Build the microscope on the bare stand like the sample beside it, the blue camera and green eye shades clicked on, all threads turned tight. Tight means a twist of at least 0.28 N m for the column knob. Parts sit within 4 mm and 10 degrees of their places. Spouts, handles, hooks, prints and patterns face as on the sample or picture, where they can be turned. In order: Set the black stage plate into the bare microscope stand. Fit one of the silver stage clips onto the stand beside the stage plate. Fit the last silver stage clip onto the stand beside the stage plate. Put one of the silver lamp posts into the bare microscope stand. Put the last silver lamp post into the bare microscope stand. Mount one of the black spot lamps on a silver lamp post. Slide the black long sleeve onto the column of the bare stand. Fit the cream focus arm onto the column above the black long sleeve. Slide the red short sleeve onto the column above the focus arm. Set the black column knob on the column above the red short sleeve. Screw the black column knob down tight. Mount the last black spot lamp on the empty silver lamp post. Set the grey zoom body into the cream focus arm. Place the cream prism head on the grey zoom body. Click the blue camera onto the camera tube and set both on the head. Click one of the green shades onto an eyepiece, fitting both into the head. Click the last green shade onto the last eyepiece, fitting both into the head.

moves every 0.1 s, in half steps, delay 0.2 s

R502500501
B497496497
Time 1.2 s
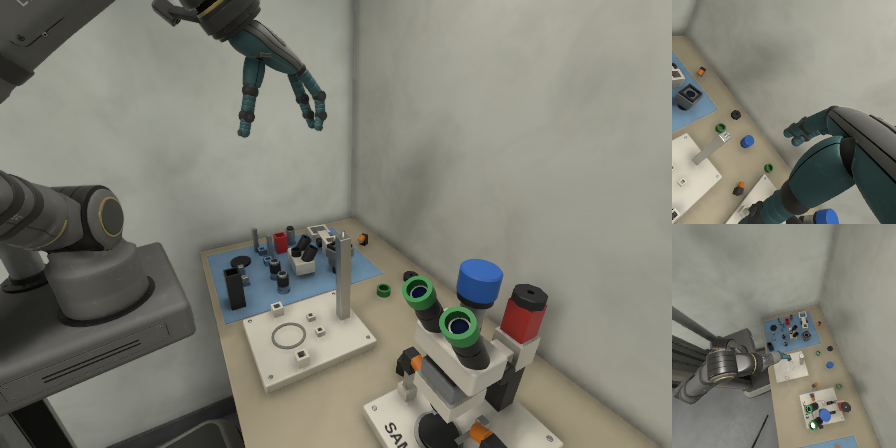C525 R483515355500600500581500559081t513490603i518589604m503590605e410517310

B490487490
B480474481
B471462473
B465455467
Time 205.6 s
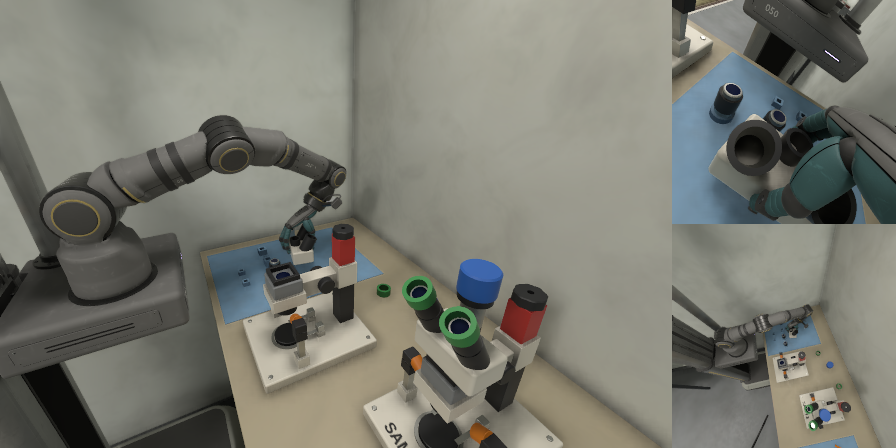C525 R475603437506599484401504484049t513509605i518570606m503571605e448528400

R502446471508552496500
R501452466510550497500
R501456458510550497500
R501460456510550497500
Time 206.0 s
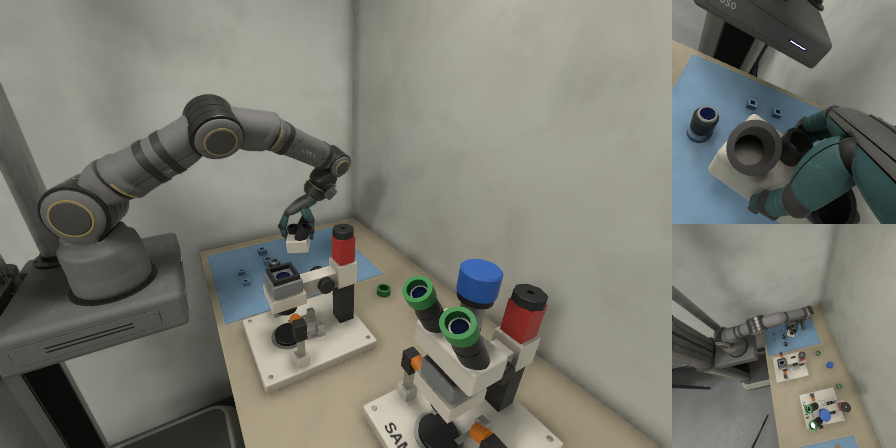C525 R475596434505599487401506509049t513509605i518570606m503571605e446519391

R500462453507552498500
R500466453507552498500
R502468451508552499500
R501468448508552499500
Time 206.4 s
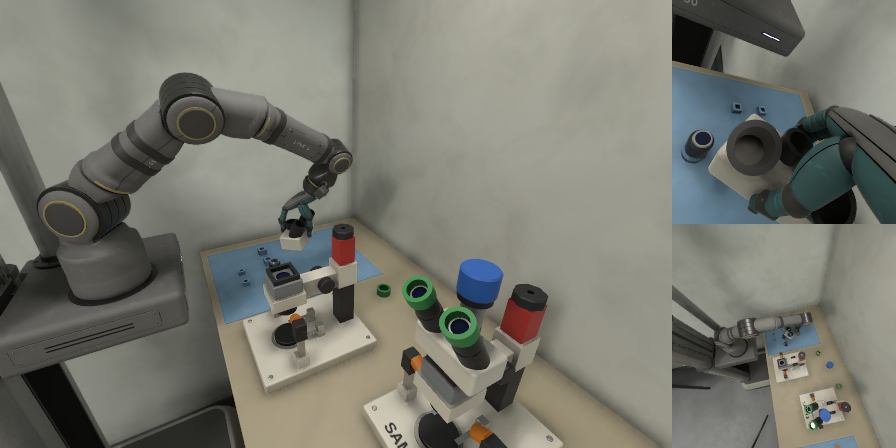C525 R476590426503600491409507541049t513509605i518570606m503571605e442511382

R501468448507552500500
R500470447507550500500
R501470448507550500500
R502472447507550500500
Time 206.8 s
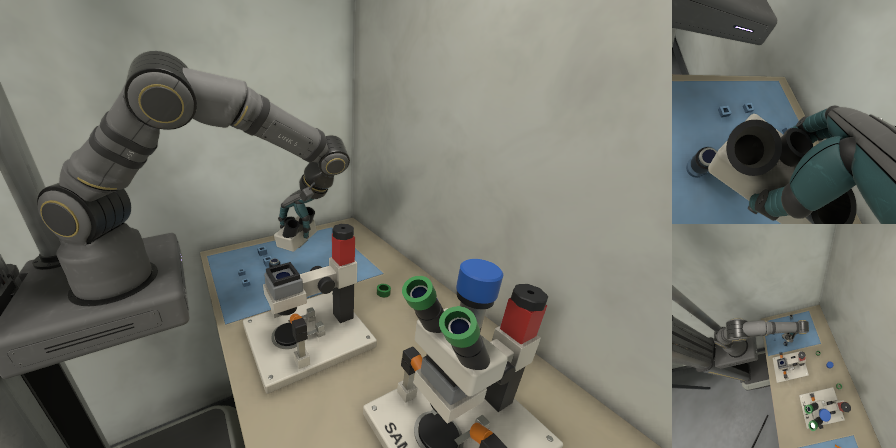C525 R476585418502600495424505565049t513509605i518570606m503571605e435504374

R502470447506552502500
R501472446506552502500
R500470447506552502500
R500472447506550502500
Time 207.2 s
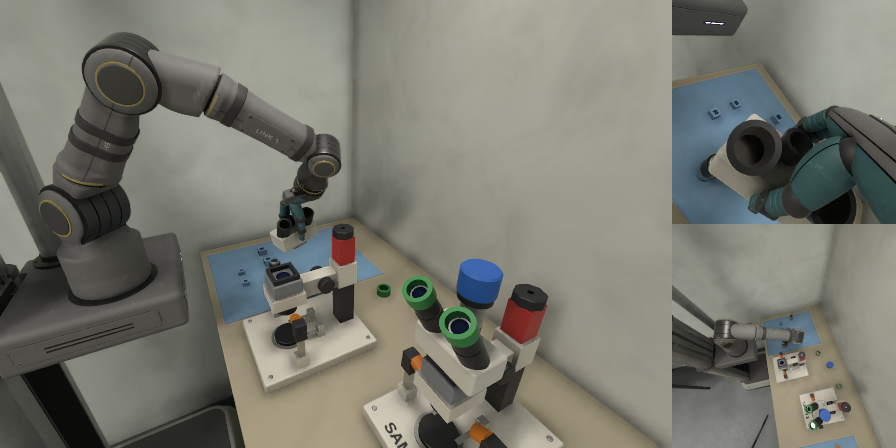C525 R476581410500600498443502582049t513509605i518570606m503571605e428498369

R501470448505550504500
R502472447505552504500
R502470447505552504500
R502472447505552504500
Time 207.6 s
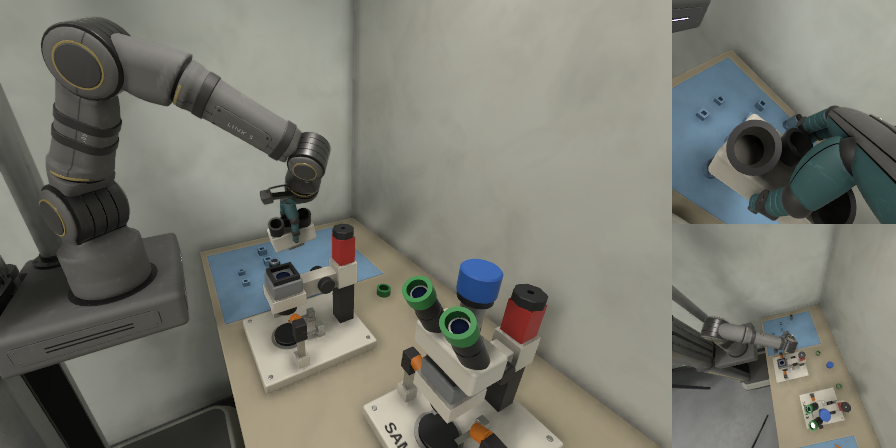C525 R476577402499600501468499595049t513509605i518570606m503571605e420494368

R501470448505550504500
R501470448504550505500
R501470448504552505500
R501472448505552506500
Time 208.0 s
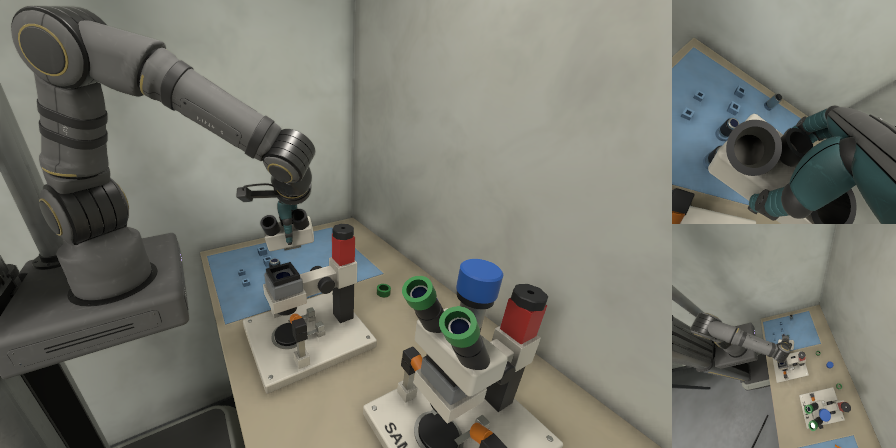C525 R476572393497600505500495600049t513509605i518570606m503571605e412491368

R502472447505552506500
R501472448505550506500
R501472448502550507500
R500474450504550508500
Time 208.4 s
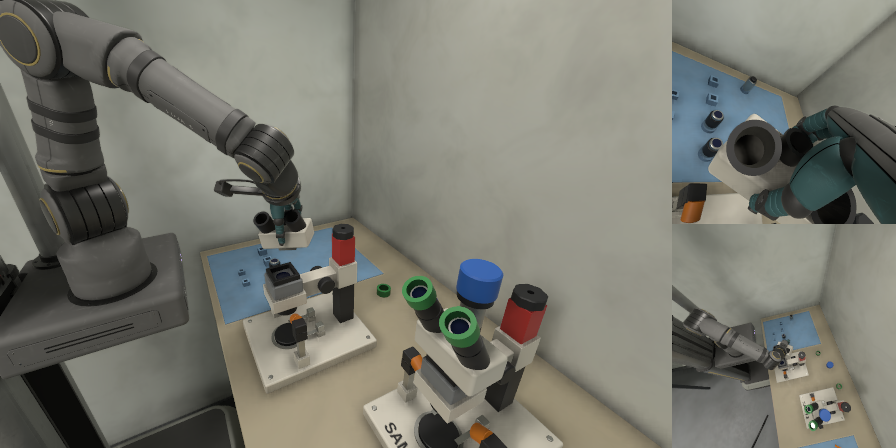C525 R476568385496600509529493596049t513509605i518570606m503571605e406489370

R502476451503552510500
R502478451503552510500
R503480452503552510500
R502484454501550508500
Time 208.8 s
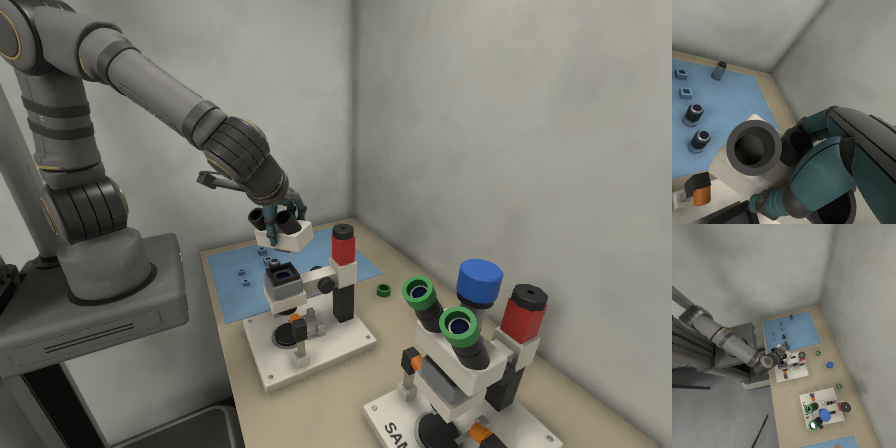C525 R476565378494599511552493585049t513509605i518570606m503571605e402488372

R501492458503550510500
R500502463503550510500
R502518474503550510500
R500534483501546508500
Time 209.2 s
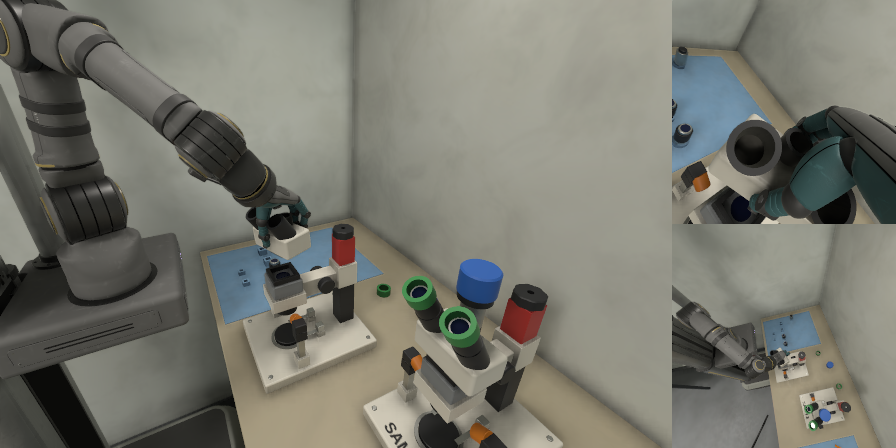C525 R476564370492599515576496565049t513509605i518570606m503571605e398487374

R502538491501538508500
R501534496500528507500
R501520498
hold
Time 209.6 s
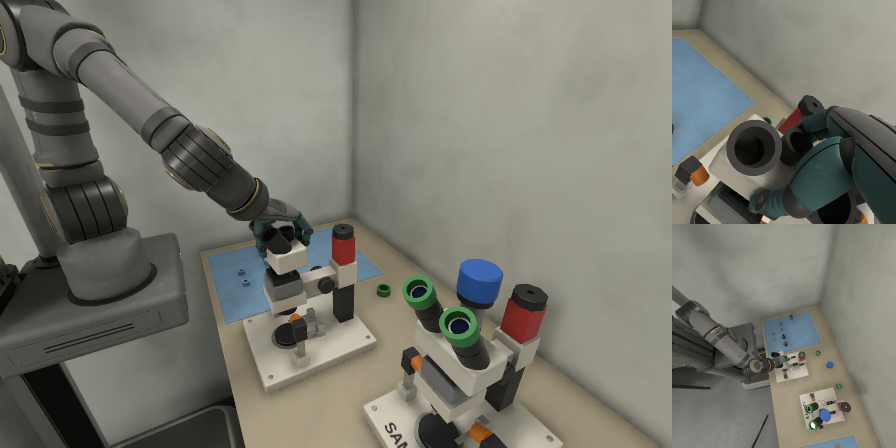C525 R476569369492598518587499549049t513509605i518570606m503571605e397487375

R502500501500502500500
R502498501
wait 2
R500500500
R498502499498502499500
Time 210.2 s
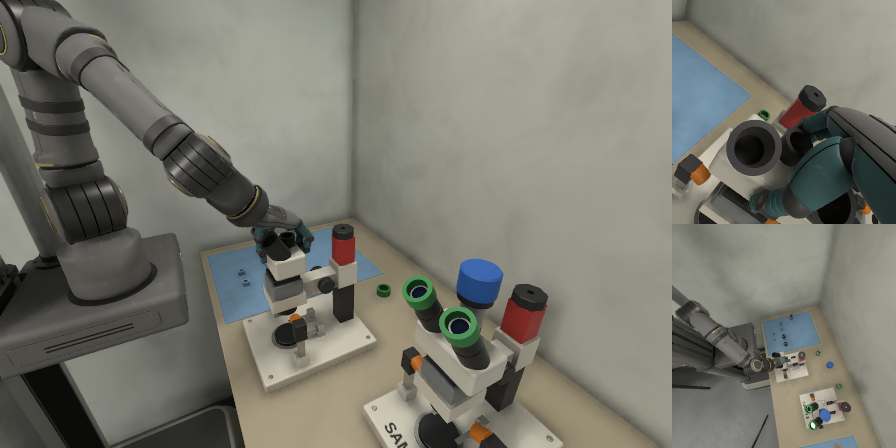C525 R476571369491598518589499546049t513509605i518570606m503571605e397487375

R498506499
R498506499
R500506500
R500506500
R502506501
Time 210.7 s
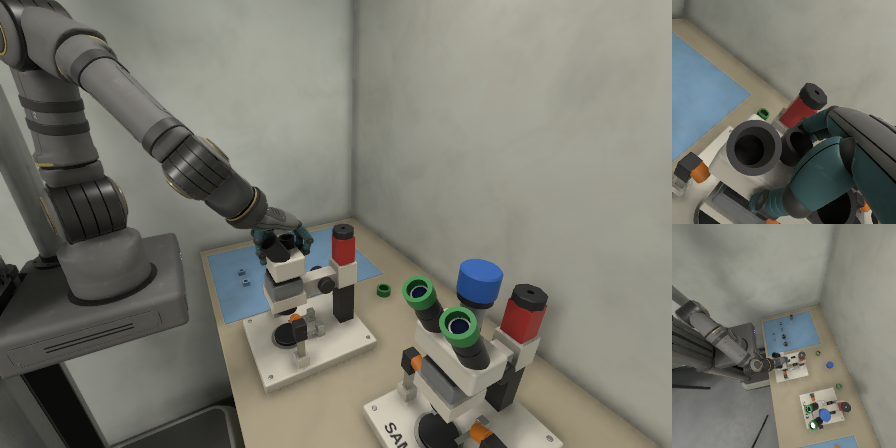C525 R476572369492598517589499545049t513509605i518570606m503571605e397487375

R502508501t501534491m501486497
R502510501499502502500
R502510501
R502508501
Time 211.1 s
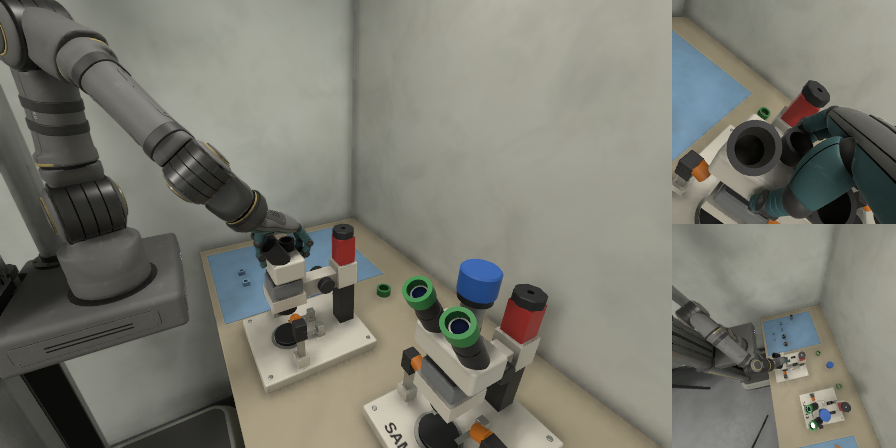C525 R476573369492598517589499545049t512509605i518570606m503571605e398487375

hold
hold
R500498500t504535491
hold
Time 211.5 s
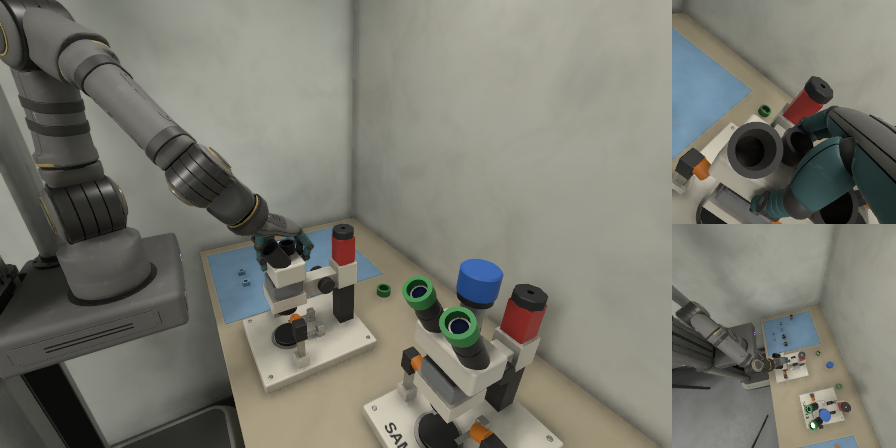C525 R476575369492598516590500544049t512509605i518570606m504571605e398487374

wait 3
R503498500
R502500501t502520497i499488499m500492499
Rt500502500i500499500m500499500
Rt500499500i500501500m500501500
Rt500499500i500502500m500502500
Rt500499500i500502500m500502500
Rt500498500i500502500m500503500
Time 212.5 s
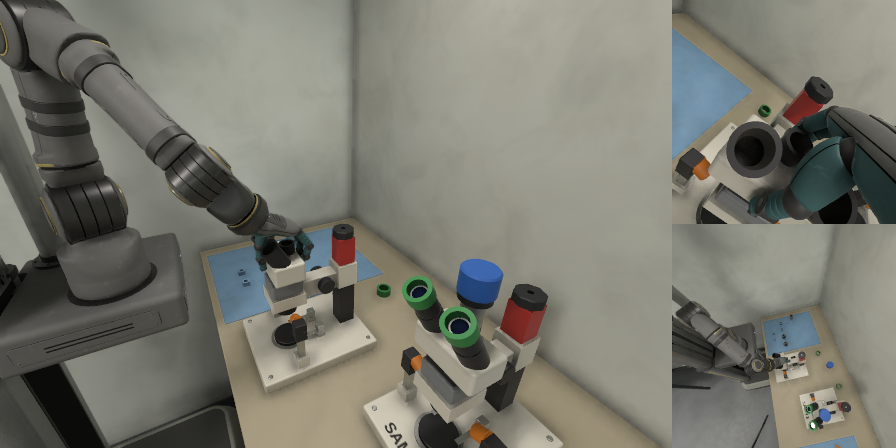C525 R476575369492598517590500544054t512506605i518572606m504573606e398487375

Rt500492499i500507500m500507500
Rt501495500i500505500m500504500
Rt501498500i500502500m500501500
hold
R502492497t500497500i500503500m500503500
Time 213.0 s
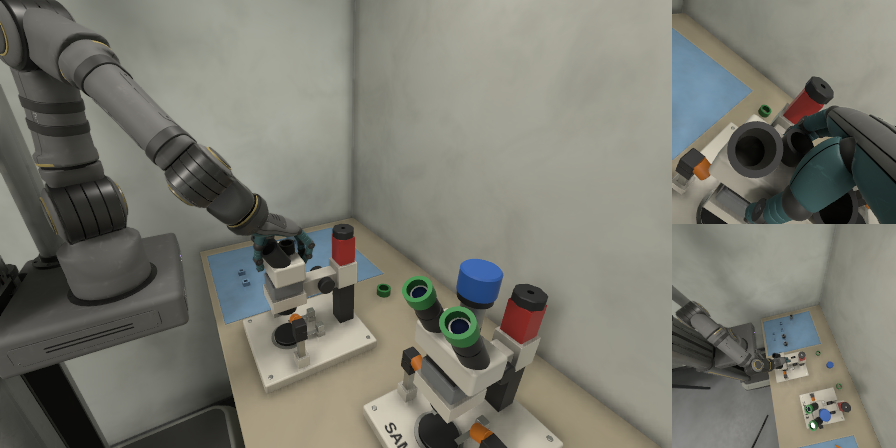C525 R476575369492598517590500544065t513500604i518578606m504578606e398487375

R504478495t500497500
R505456494
R505434494
R505416494
R504406495
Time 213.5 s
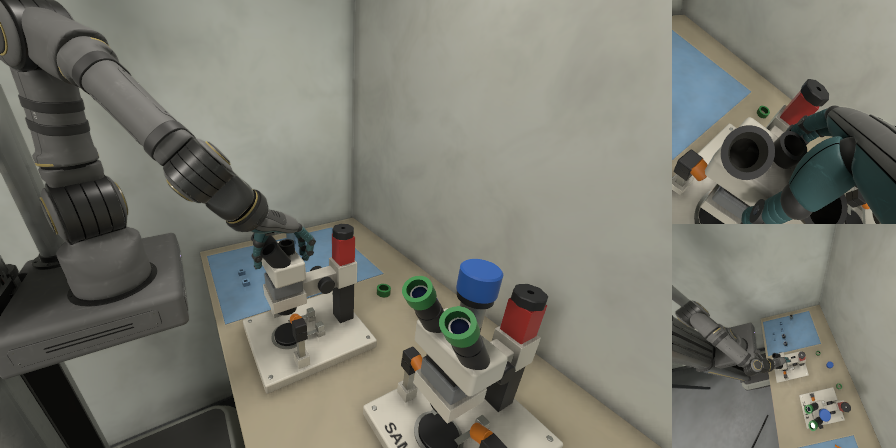C525 R477569368492598517590500544071t513498604i518581606m504581606e396487376

R502410497
R500428500
R500450500
hold
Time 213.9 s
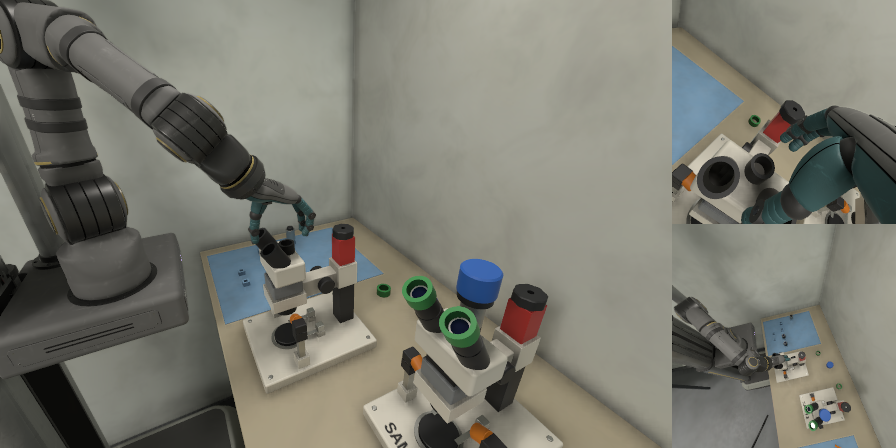C525 R477556367492598516590500544071t513497604i518581606m504581606e392487380

hold
hold
hold
hold
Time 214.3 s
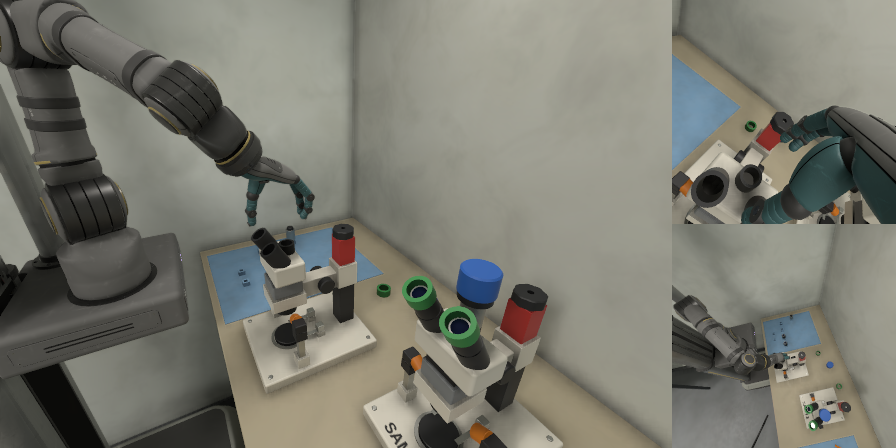C525 R477552367492598516590500544071t513497604i518581606m504581606e391487380

hold
R504500501
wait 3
R502500501
hold
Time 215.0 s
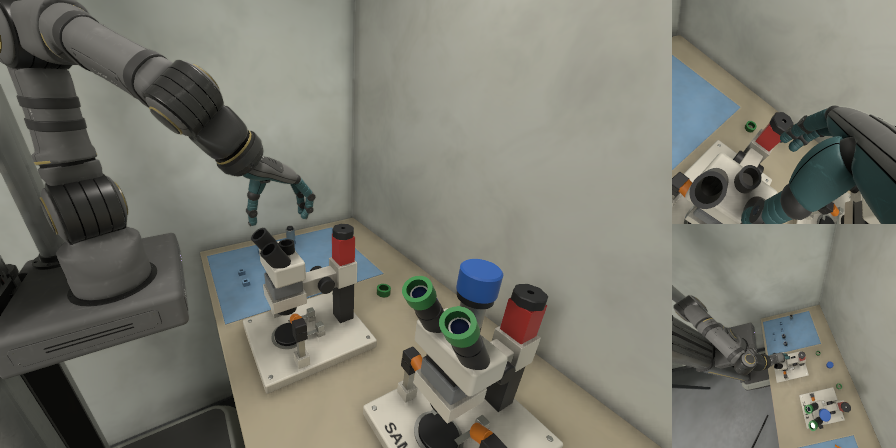C525 R477552367492598517590500544071t513497604i518581606m504581606e392487380

hold
B500498500
B498489500
B496476500
B494462499
B493451499
B492442499
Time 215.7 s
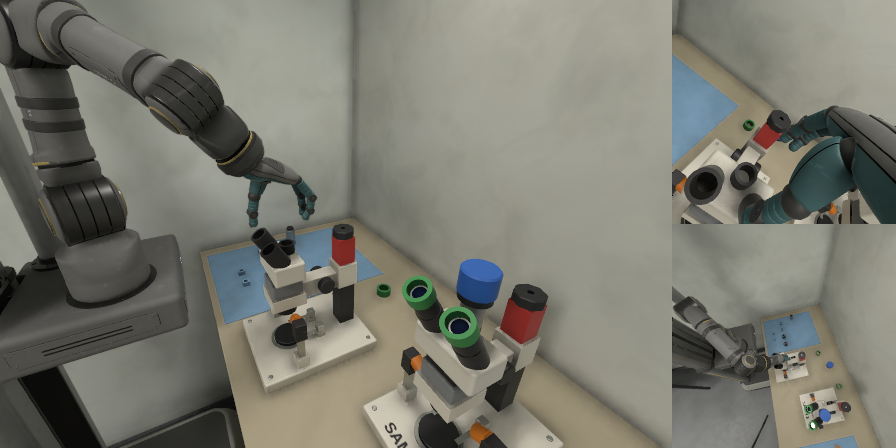C525 R479552360492598516590500544071t513497604i518581606m504581606e394487372

B491436499
B491432499
B490432499
B491436499
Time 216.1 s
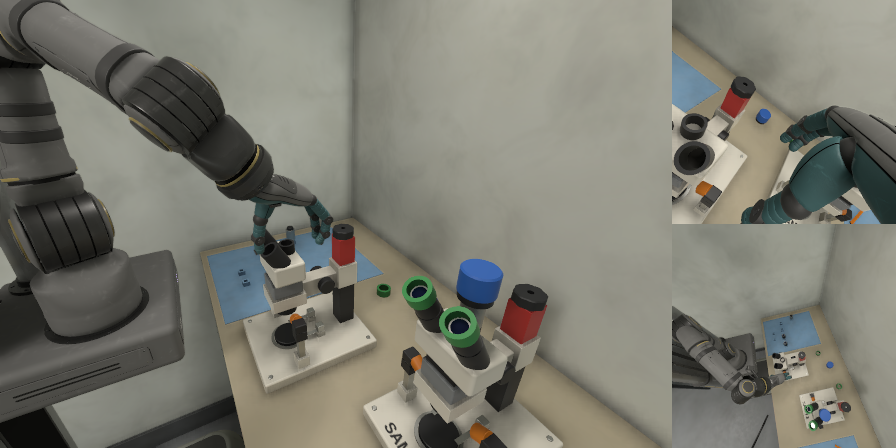C525 R488552336492598516590500544071t513497604i518581606m504581606e402487349

B491443499
B493451499
B495462500
B497475500
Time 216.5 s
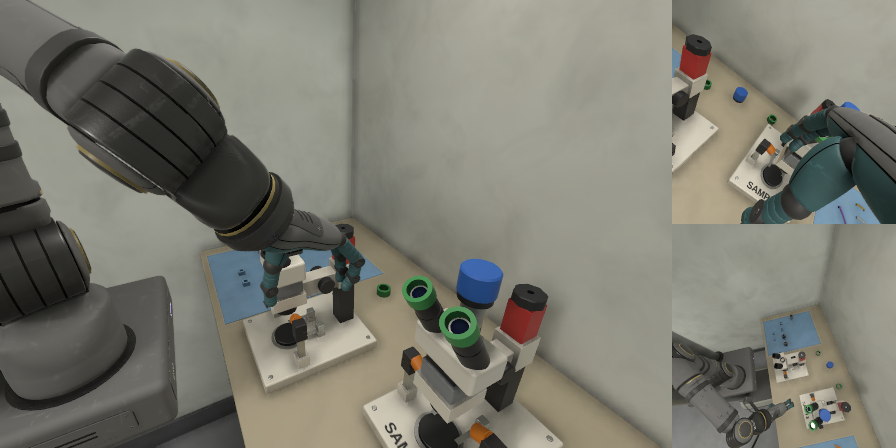C525 R495552314492598517590500544071t513497604i518581606m504581606e410487326

hold
hold
hold
hold
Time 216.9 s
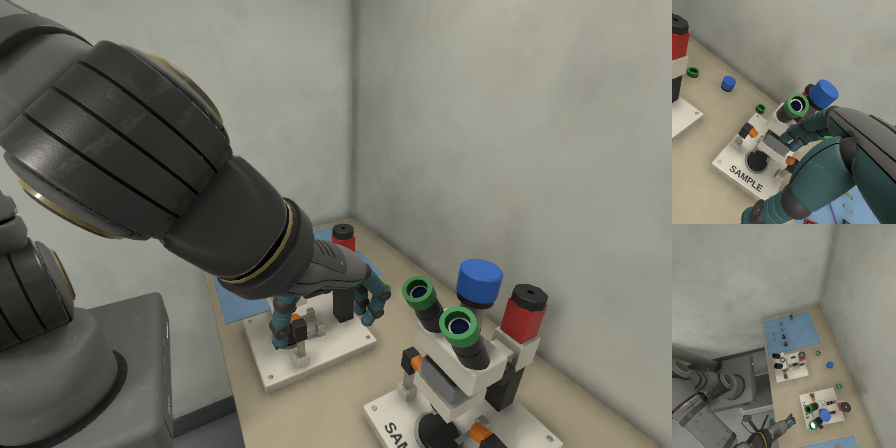C525 R498552306492598517590500544071t513497604i518581606m504581606e412487320

hold
hold
hold
R502480501t500503500i500499500m500498500
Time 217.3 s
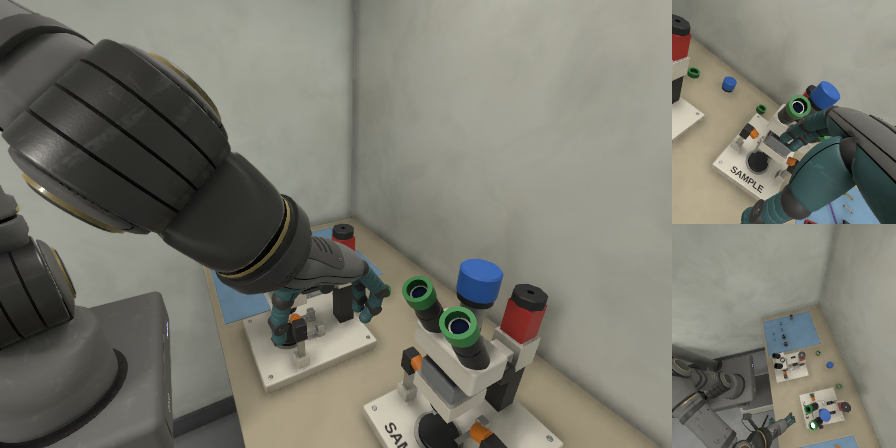C525 R498552307492598517590500544071t513497604i518581606m504581606e412487320

R503458502498498499500t500505500i500496500m500496500
R512434517497496498500t500505500m500496500
R524428538495492496500i500497500m500496500
R542462567495490496500t500503500i500499500m500499500
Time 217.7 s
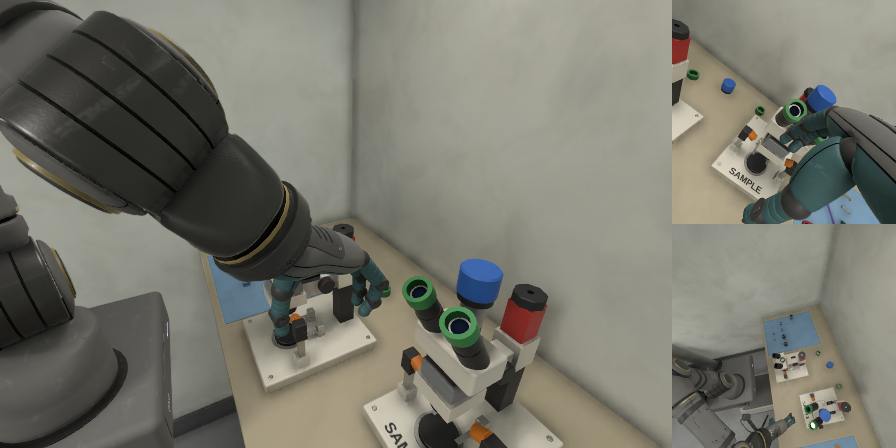C525 R498547307492598516590500544063t513502605i518578606m504578606e411487321

R558506589495490496500t500514500i500493500m500496499
R567548603495490496500t500502500i500501500m500499500
R569568607495490496500t500497500i500500499
R568576609496490495500i500501500
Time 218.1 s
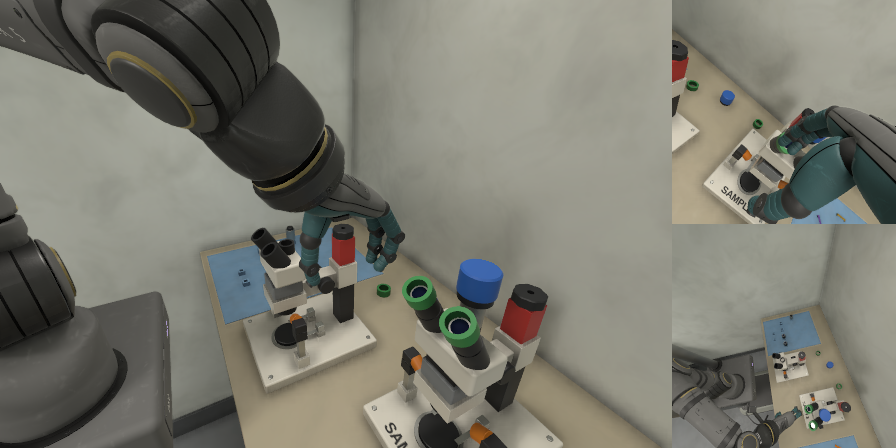C525 R507546321493599512587500550053t513509605i518575606m504575605e414487320

R568578609496492495500
R568578609496492495500
R569578607495492496500
R569580607495492496500
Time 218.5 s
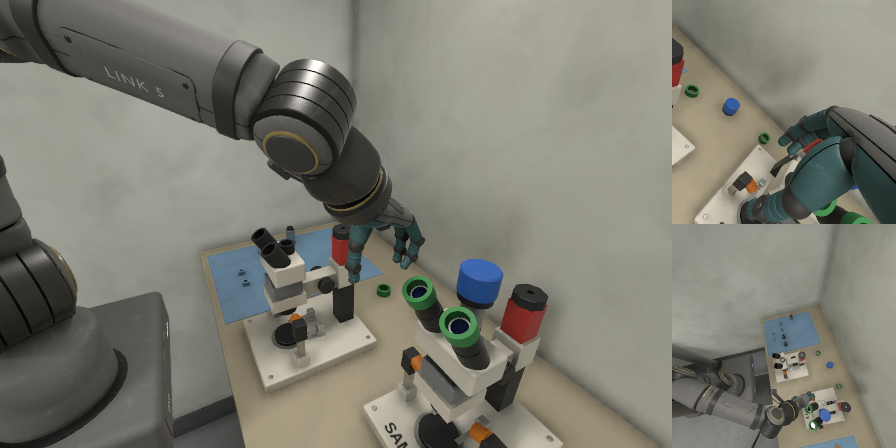C525 R518558338495599509584499554058t513504605i518575606m504575606e424488315

R571580608496492495500
R571580608496492495500
R568580609496492495500
R568580609495492496500
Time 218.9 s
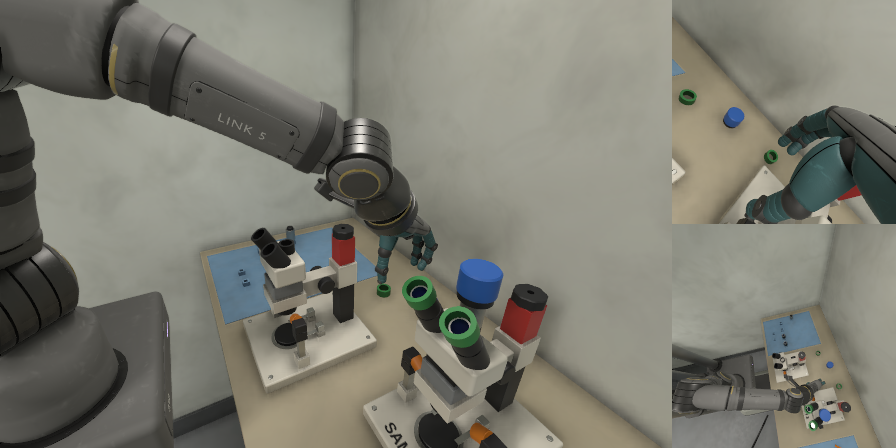C525 R529570355496600507582499558059t513504605i518575606m504575606e440493313

R568580609495492496500
R569580607495490496500
R569582607495490496500
R569584604494492495500
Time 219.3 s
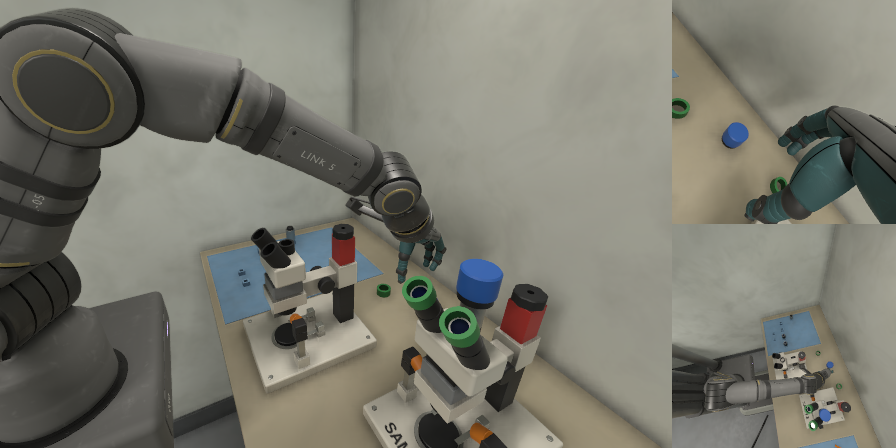C525 R539583373497600504579500562059t513504605i518575606m504575606e455503321

R564588601495492494500
R555594586495492494500
R542598567496492495500
R527590540497494498500
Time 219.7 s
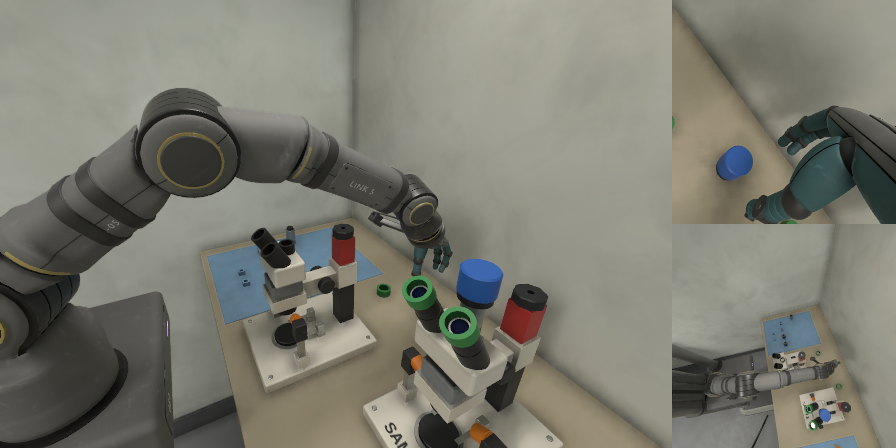C525 R549597388499600501575500566059t513504605i518575606m504575606e466520333

R514572521
R505544506
hold
hold
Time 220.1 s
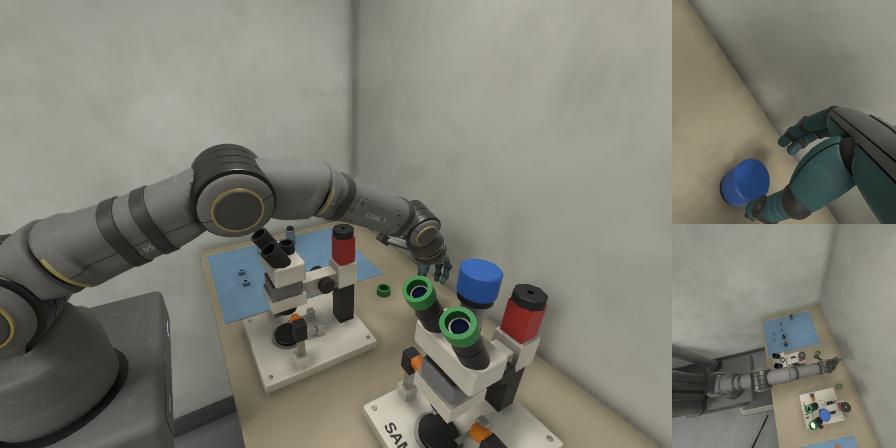C525 R552608392499600500574501567059t513504605i518575606m504575606e471532338

R500502497
hold
hold
R500512500
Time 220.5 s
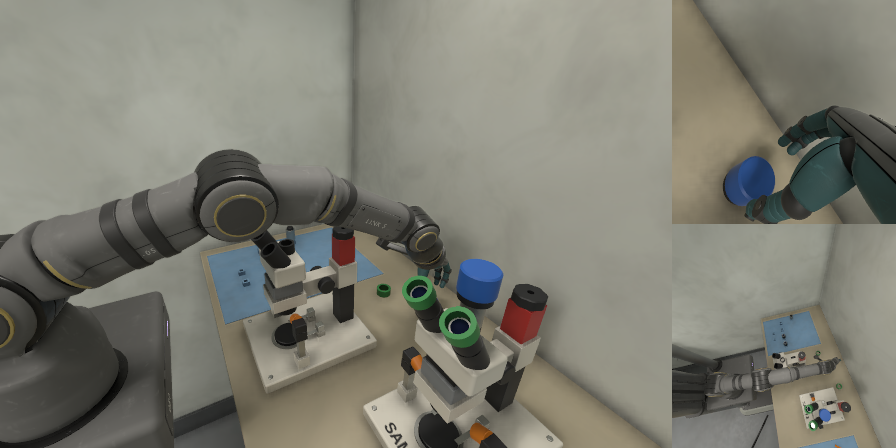C525 R552608392500600500574500567059t513504605i518575606m504575606e471532337

R502526501
R502538501
R500542500
R501538498
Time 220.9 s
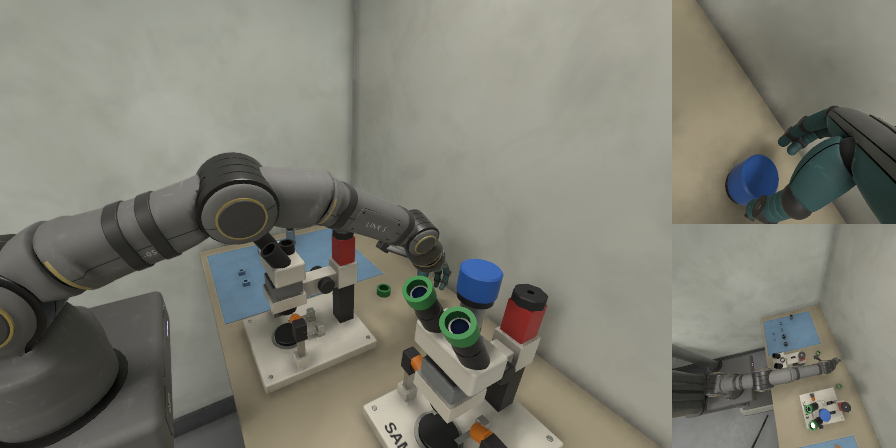C525 R552612392499600500574500567059t513504605i518575606m504575606e471534338

R498534499
R501522498
hold
hold
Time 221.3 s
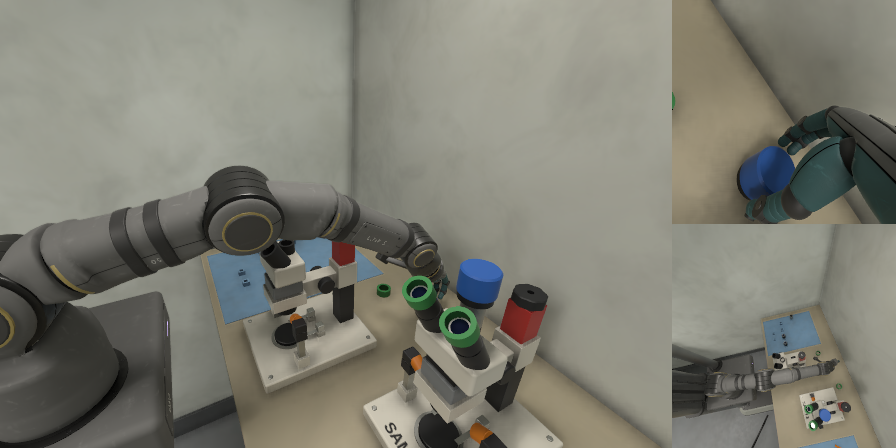C525 R552617392499600500574500567059t513504605i518575606m504575606e472538338

Rt500502500i500499500m500497500
Rt500508500i500494500m500492500
Rt500511500i500490500m500488500
Rt500511500i500490500m500488500
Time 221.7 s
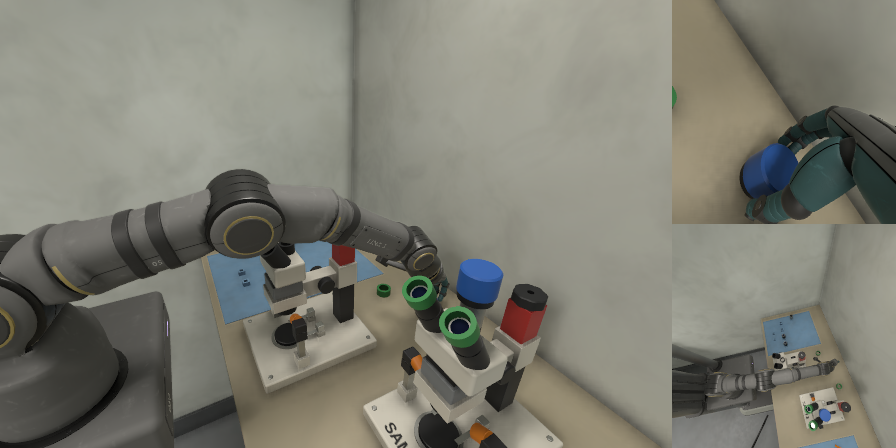C525 R552618392500600500574500567054t513506605i518573606m504572606e472538338

Rt500510500i500489500m500494500
Rt500499500i500498500m500499500
Rt500508499i500494499m500497499
Rt501518496i499489497m500494498
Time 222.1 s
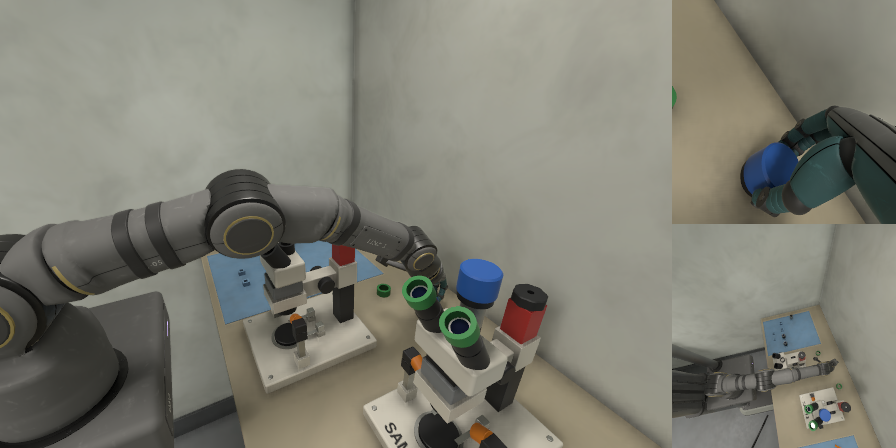C525 R552618392500600500574500567039t513512605i518564606m504564606e472538338

Rt502525494i499485496m500492497
hold
Rt502525493i500482496m500490497
hold
hold
